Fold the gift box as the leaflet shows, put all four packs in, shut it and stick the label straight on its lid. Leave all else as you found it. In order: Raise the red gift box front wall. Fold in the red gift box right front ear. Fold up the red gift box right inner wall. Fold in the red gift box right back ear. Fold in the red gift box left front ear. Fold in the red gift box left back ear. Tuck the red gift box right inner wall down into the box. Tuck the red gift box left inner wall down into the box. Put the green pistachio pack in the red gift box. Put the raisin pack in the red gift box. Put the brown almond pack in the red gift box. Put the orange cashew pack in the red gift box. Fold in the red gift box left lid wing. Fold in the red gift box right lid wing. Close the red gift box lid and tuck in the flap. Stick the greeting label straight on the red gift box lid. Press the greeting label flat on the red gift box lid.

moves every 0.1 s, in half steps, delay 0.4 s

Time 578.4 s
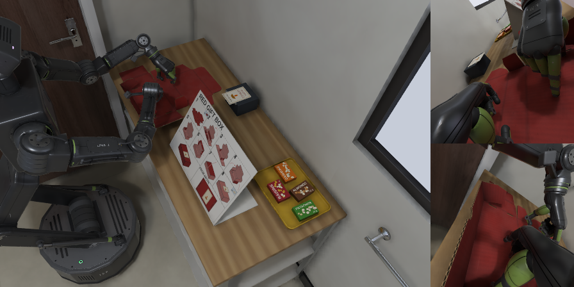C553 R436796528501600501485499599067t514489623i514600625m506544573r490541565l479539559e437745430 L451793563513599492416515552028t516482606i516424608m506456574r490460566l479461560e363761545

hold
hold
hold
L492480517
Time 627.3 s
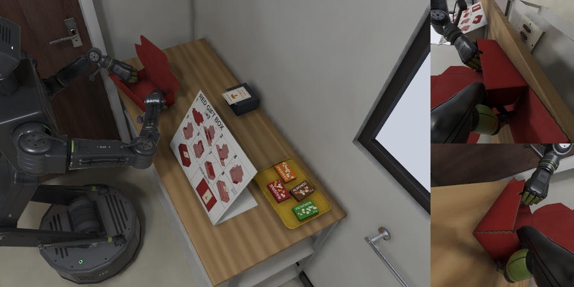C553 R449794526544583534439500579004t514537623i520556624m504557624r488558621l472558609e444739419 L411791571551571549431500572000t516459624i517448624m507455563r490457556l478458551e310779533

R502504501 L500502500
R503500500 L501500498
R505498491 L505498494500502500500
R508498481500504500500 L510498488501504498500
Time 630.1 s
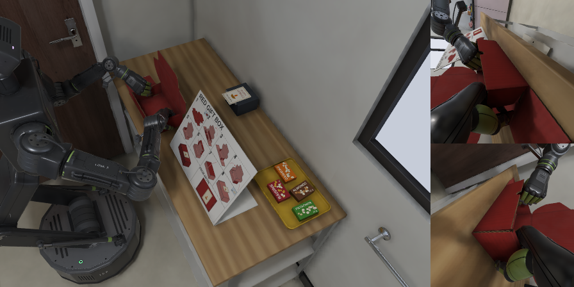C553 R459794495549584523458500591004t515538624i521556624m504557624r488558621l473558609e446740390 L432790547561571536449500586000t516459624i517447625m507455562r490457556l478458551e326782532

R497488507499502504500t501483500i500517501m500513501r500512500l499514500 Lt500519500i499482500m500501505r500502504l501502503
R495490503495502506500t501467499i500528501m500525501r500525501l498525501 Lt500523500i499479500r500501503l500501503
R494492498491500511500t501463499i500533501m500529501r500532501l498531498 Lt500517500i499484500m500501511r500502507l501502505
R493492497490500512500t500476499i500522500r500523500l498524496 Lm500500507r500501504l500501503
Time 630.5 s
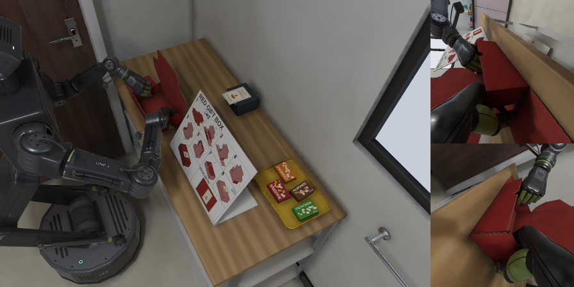C553 R459793497547586521459500591012t514533624i521560624m504561624r488561621l473560609e447739392 L432791547561571536449500586000t516462624i516444625m507455562r490457556l478458551e326782532

R494492495488500511500t499491500m500513500r500513499l501513496 Lm499500507
R493492497490500510500t499500501 Lm499500504r500500502l500500502
R491492495491502511500i500501500 Lm500500501
R494492495490502512500 Lr500500502
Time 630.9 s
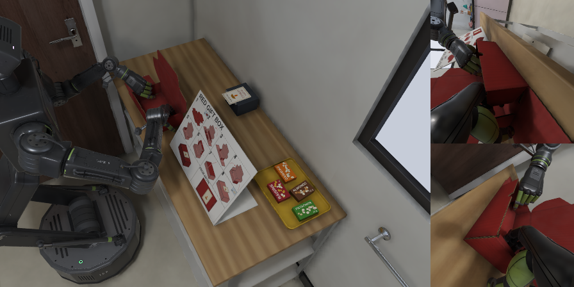C553 R458791497540590516460502592080t516497624i521594626m504591626r488592622l470592608e448736395 L431791547561571536449500586028t515483625i515424625m507456572r490460562l478460556e326782532

R494492495490500512500 Lr500500502l501500502
R491494498490500510500 Lr500500502
R491494498491502508500e503488515
R491496498491502508500e503488513 L497494497
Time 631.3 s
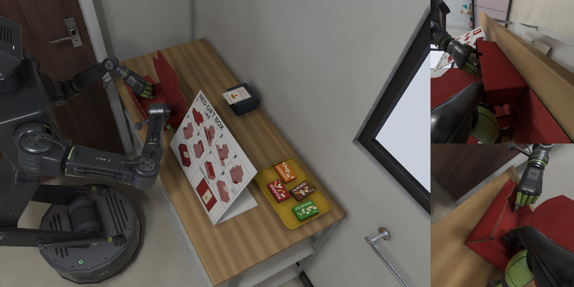C553 R456790496532594508460506592084t514497625i521597626m504596626r488597622l472597606e449734398 L431791547561571536449500586029t515484625i515423625m506456575r490460564l478460558e326782532

R491496498491502508500 L495488496
R493498497491500508500 L489472494
R493496497492502507500 L483454492
R493498497492502507500 L479446494496494505500
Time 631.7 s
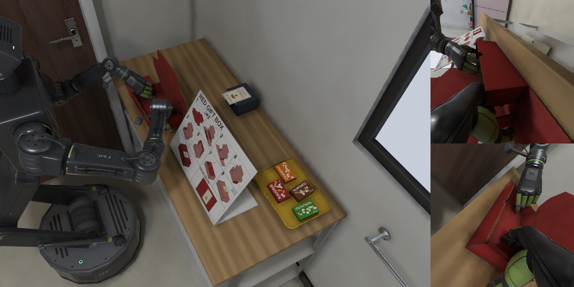C553 R454790496525597501460509591084t514497625i521597626m504596626r488597621l472597606e449731401 L431790547561571536449500586029t515484625i515423625m506456574r490460566l479460559e326782532

R491498498491500508500 L477444497493488512500
R491498498491502508500 L476440501484478523500e540486524
R491498498492502507500 L475444508476470530500e554480528
R493502499495500506500 L475464534468472530500e546476532
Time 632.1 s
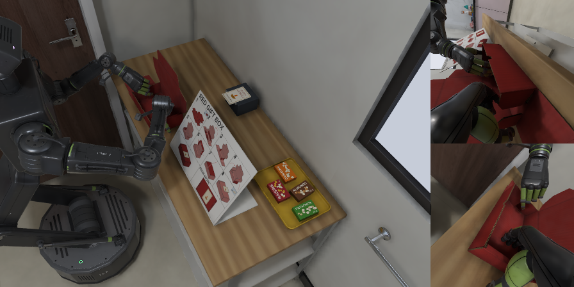C553 R452789496520598495460513591084t514497625i521597626m504596626r488597621l472597606e449730403 L428782546559572536448501585029t515484625i515423625m506456574r490460566l479460559e326780534

R494504501496500505500 L475490562460476527500e530474532
R494504501495502503500 L475506582456478523500e519474534
R494504501 L474516592452480521500e515472535
R496506502499502502500 L476520596454482519500e518466538
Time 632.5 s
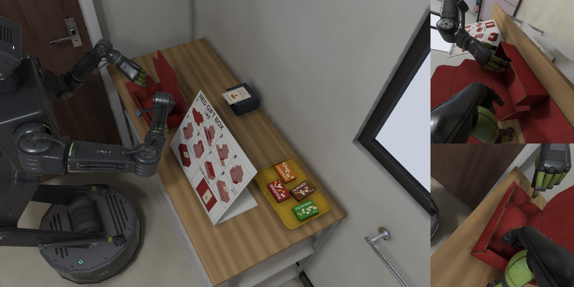C553 R450790495514598489460516590084t514497625i521597626m504596626r488597621l472597606e449730406 L422773549537587532433502574029t515484625i515423625m506456574r490460566l479460559e334776540

R500510500500504500500 L477518589457482519500e521462538
R503510500500504500500 L486510553473488511500
R503510500500504500500
R501512498500506500500 L498498499
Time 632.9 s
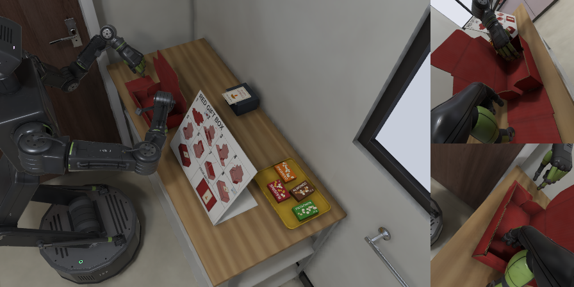C553 R449791496512598486461517590084t514497625i521597626m504596626r488597621l472597606e449731408 L416776568519598502421514560029t515484625i515423625m506456574r490460566l479460559e338770548

R504516498m500501500 L500498497
Ri498503499m500501499
R505516497497502497500
Ri497504499
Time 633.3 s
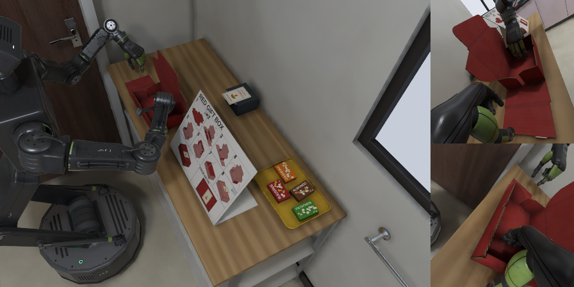C553 R450792497510599487464516592083t514497625i522595626m504596626r488597621l472597606e448732408 L414778575514599491417516554029t515484625i515423625m506456574r490460566l479460559e340767551

Ri496505499
Ri496505499
Ri496506499
Ri496506499m500500501 L501500498
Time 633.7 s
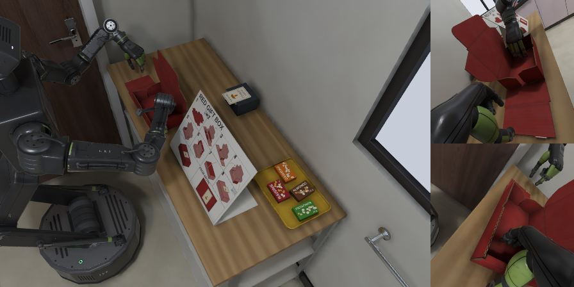C553 R450793497510599488464514592083t514497625i523594626m504597625r488597621l472597606e448732408 L414778575514599491417516554029t515484625i515423625m506456574r490460566l479460559e340767551

hold
L501500498
hold
Ri499502500
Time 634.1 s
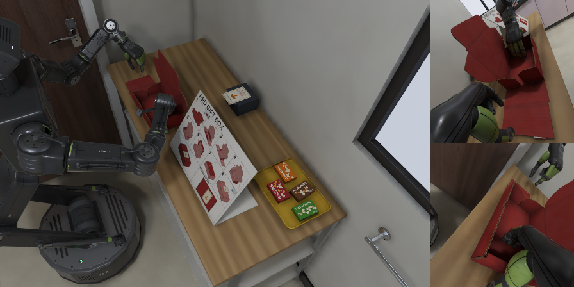C553 R450793497510599489464514592085t514497625i519598625m504597625r488597621l472597606e448732408 L414778575514599491417516554029t515484625i515423625m506456574r490460566l479460559e340767551

Ri500502500
Li500498500
Lt500507501i500491501
Ri501502500m499500501 Lt500517501i500483501
Ri501501500 Lt499524499i500476499
Lt500521497
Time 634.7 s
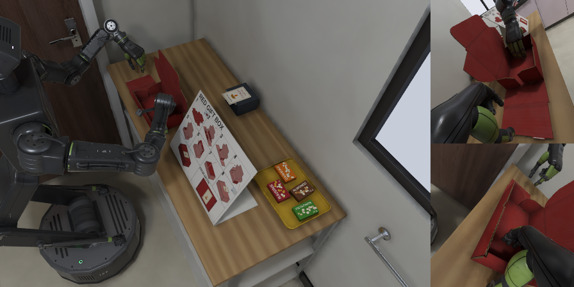C553 R450793497510599489464514592085t514497625i520598625m504597625r488597621l472597606e448732408 L415778575514599491417516554029t515484625i515423625m506456574r490460566l479460559e340767551

Rm498500500 Lt500513497i500489497
hold
hold
Ri501501500 Lt500501500
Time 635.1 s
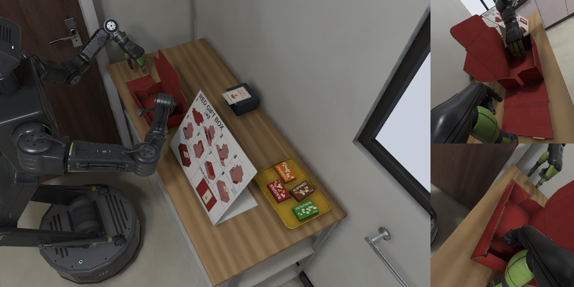C553 R450793497510599489464514592085t514497625i520598626m505597625r488597621l472597606e448732408 L415778575514599491417516554060t515503625i515401626m506456574r490460566l479460559e340767551

R499514494
hold
Ri501500499m500501500
hold
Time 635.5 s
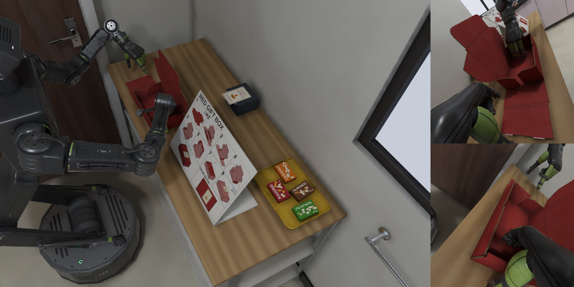C553 R450793497510599489465514593085t514497625i521598626m503597625r488597621l472597606e448732408 L415778575514599491417516554070t515512623i515399625m506456574r490460566l479460559e340767551

Rm501501500
Ri501499500
hold
Ri501499501
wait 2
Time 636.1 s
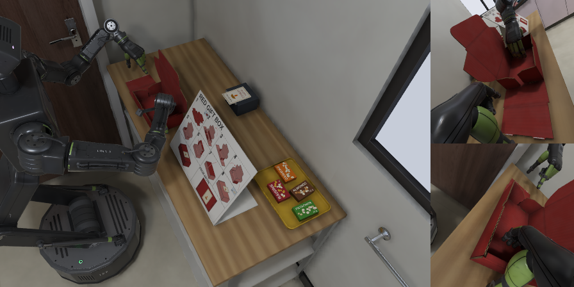C553 R450793497510599489465514593085t514497625i521598625m504596625r488597621l472597606e448732408 L415778575514599491417516554070t515512623i515399625m506456574r490460566l479460559e340767551

Ri501498501
hold
hold
hold
Ri500498501
hold
hold
hold
Ri501498500
Rm500499500
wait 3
Ri501498500
hold
hold
